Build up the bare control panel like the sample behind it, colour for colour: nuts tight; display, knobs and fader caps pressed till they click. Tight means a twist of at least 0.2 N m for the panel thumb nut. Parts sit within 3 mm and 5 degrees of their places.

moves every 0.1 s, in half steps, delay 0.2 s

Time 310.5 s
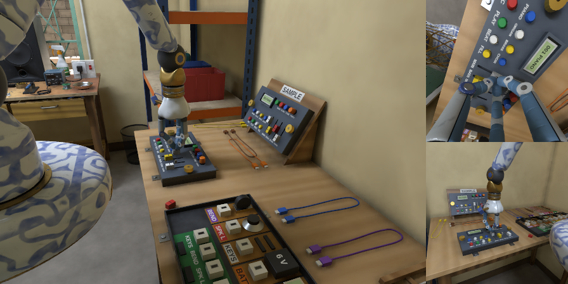C526 R474590439500600500595500531000t500492648i507504648m493504648e440463402

R500518500
R500524500t500509496i490494494m511494494
R500526500t500511495i486493492m514492492
hold
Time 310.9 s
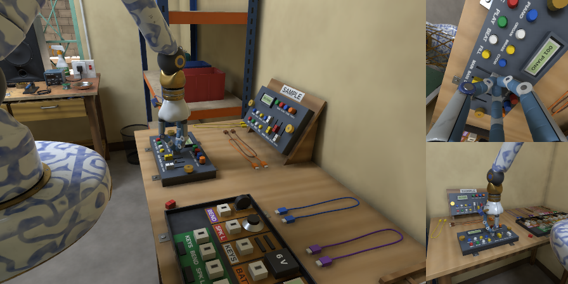C526 R474592439500600501595499531000t500492647i507503647m494503647e440464403

Rt500511495
Ri487493492
hold
R498524501
R498512501
R499500498
R501490487
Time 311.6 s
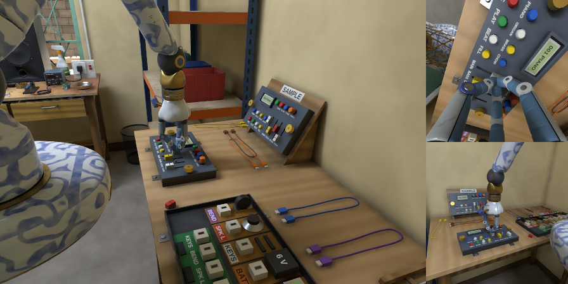C526 R474592439500600501595500530000t500493647i506503647m494503647e441464403

R501482469500498500500
R505484437500488500500t500505496i493496495m508496494
R506494405498478501500t500495498i503502498m497502497
R508500387500474500500t500489500i509506500m490506499
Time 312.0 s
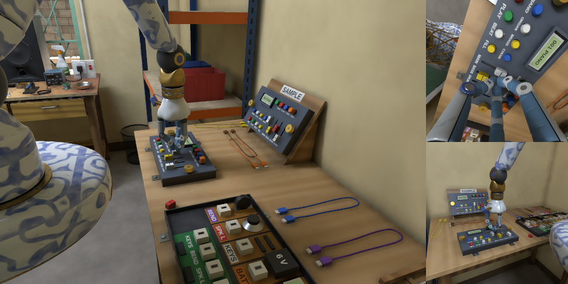C526 R474589434500600500595500532000t500493647i506503647m494503648e440462400

R509500378500472500500t500489500i510506500m490506500
R508500376498472501500
R507502379497472499500t500497500
R508508387497472499500
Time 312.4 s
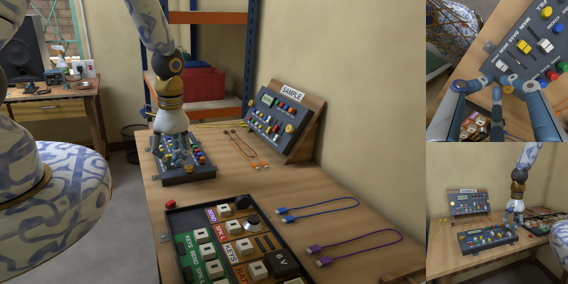C526 R475589409500600501586500551017t500482646i514508646m486508646e445455387

R506516401498472501500
R503530439498474501500
R503538477498476501500
R500526496498484501500
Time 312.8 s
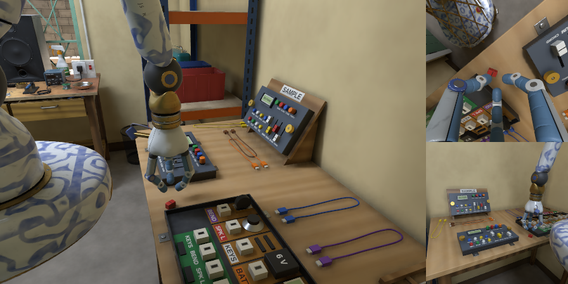C526 R476591386500600501574500568022t500481647i517510646m484509647e452452373

hold
hold
hold
R498514501
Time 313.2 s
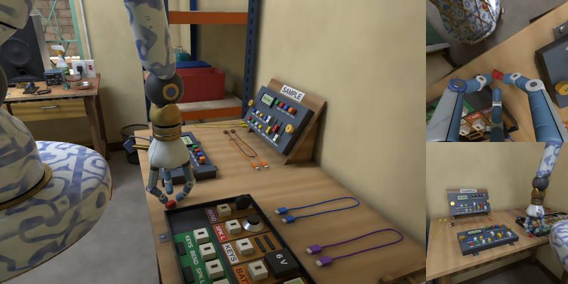C526 R476596385499600500567500574022t500481647i517510646m484509647e457455374

R496526500
R496530502
R496528502t500503500i498499500m502498500
R498516501t500505500i496498500m504497500
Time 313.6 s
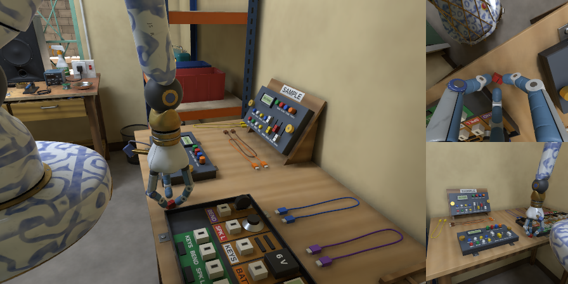C526 R476600385499600500567501574022t500481647i517510646m484509647e459457375

R500506500501498497500t500505500m504497500
Rt500505500i496498500m504498500
R500504500500500500500t500505500i498499500m502499500
Rt500502499i497498498m504498498
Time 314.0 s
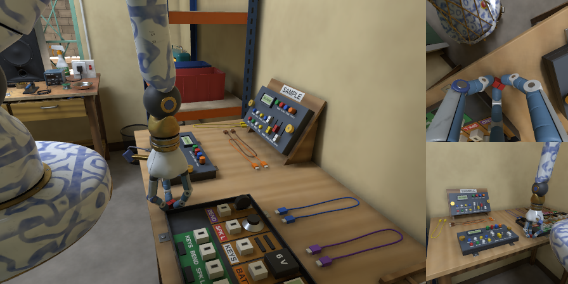C526 R475602385500600500566500575015t500485647i514508647m487507647e462460377

Rt500504497i492495495m508496495
Rt500507496i488493493m512493493
R500500500i489494494m511494494
R501480502i490495495m510495495
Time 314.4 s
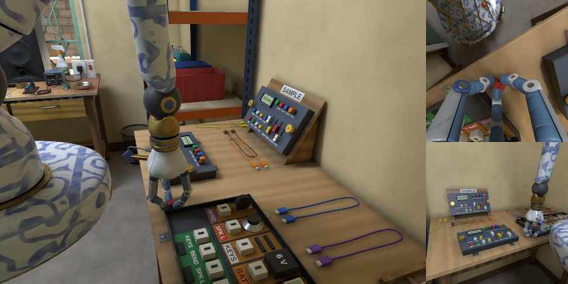C526 R475602385500600500566500575011t500487646i513507646m488506646e462460377

R501456506500502500500t500506497m510496495
R498436529500512500500
R497432561500524500500
R496456598501530502500
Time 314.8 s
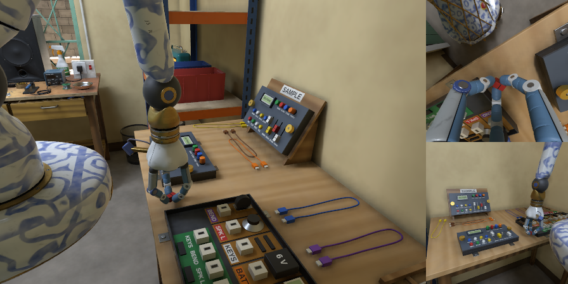C526 R476596386500600500568500573010t500488646i513507646m488506646e458456375

R494484623501534502500
R494500630500534500500i489496495
R494504619500534500500
R495510588503534501500
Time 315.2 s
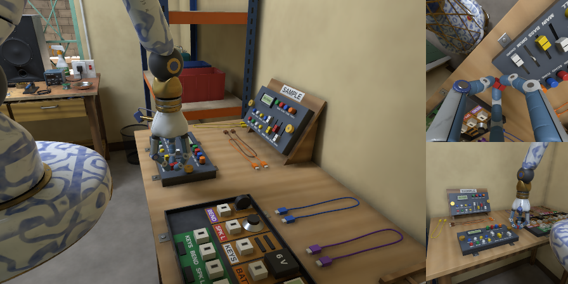C526 R475588409500600500583500556010t500488646i513507646m488506646e446453383

R497518552503532501500
R499514522502520499500
hold
hold
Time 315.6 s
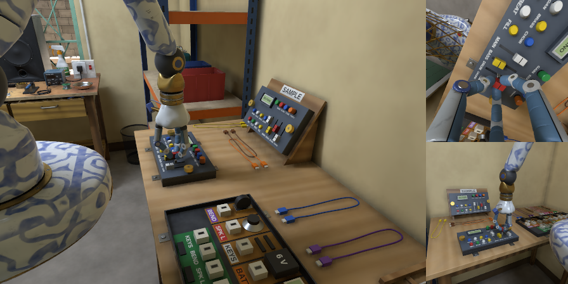C526 R474591425500600500594501534010t500488645i512507646m488506646e443459395

hold
hold
hold
R497504499
R495506498500498500500i489496495m511497495
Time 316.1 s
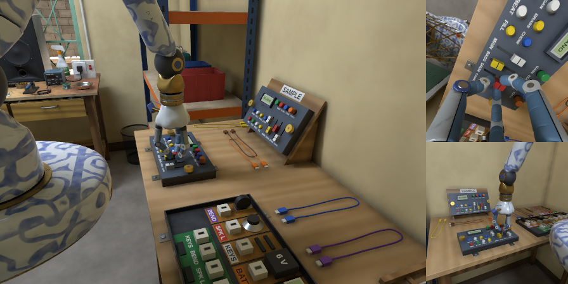C526 R474591426500600500594500533010t500488645i512507646m488506646e442459396

R495508498
R499508498
R500510500
R500510500
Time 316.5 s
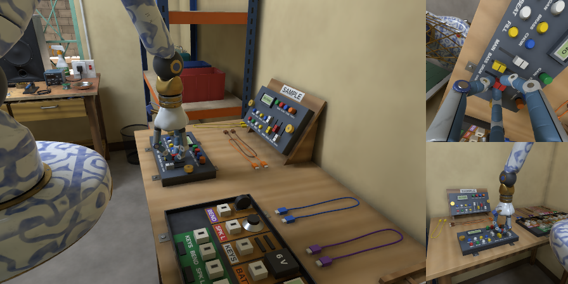C526 R473593425500600500594500534011t500488645i513507646m488507646e443460396

R500506500
hold
hold
R500504500
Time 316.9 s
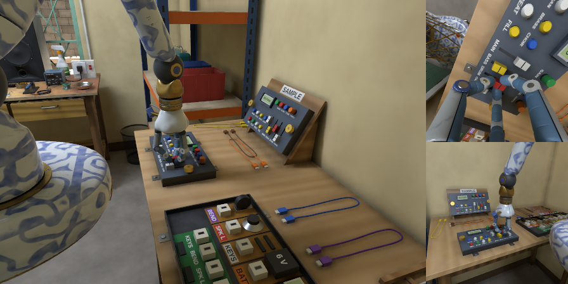C526 R473594425500600500594500534011t500488645i513507646m488507646e444461397

R500508500t500504498i491497496m508497496
Rt500501500i497499499m503499499
Rt500499500i501500500m499500500
Rt500499500i501501500m499501500
Rt500498500i502501500m499501500
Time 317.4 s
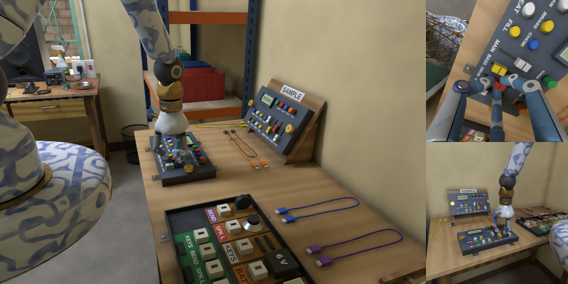C526 R473595425500600500594500534011t500488646i513507646m488507646e444462398

Rt500498500i502501500m498502500
Ri502501500
Rt500498500i501501500
R500498500t500498500m499501500
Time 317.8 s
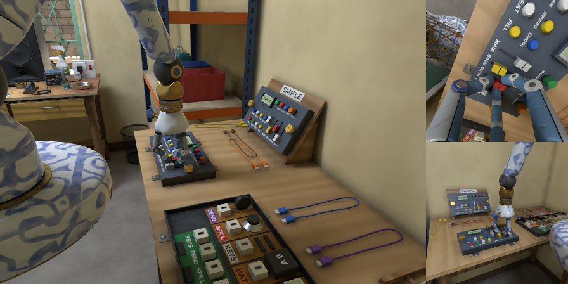C526 R473595425500600500594500534016t500485646i515508646m486508646e444462398

R500490500t500497500m499501500
R502482499
R506478499
R510480502t500501501i498499501m502499501
